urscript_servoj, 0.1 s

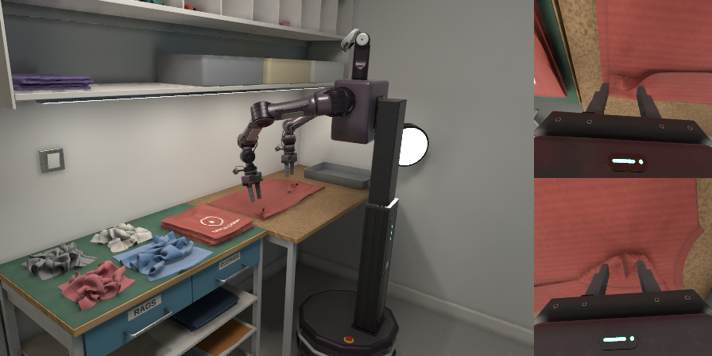R joints 80 34 -114 72 -62 3 131, 517 -246 891, -6 -1 -100, -3 -100 1, 45. L joints 79 34 -116 76 -68 9 131, 444 232 885, -27 1 -96, -4 -100 0, 45. Torso joints 873. Base. Camera -549 1777 1517, 50 -82 -28, -85 -52 3
servoj([1.4011, 0.5986, -1.9964, 1.2524, -1.0814, 0.0542, 2.2937]) # right
rq_move(150) # right
servoj([1.3850, 0.5876, -2.0254, 1.3286, -1.1915, 0.1579, 2.2904]) # left
rq_move(150) # left
set_torso([0.873])
set_base([0.000, 0.000, 0.0000])

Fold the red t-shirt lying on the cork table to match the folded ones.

servoj([1.4267, 0.6492, -1.9867, 1.3413, -1.0649, -0.0057, 2.3216]) # right
servoj([1.4299, 0.6699, -2.0260, 1.4783, -1.1394, 0.0561, 2.3514]) # left
set_base([0.000, 0.000, -0.0001])
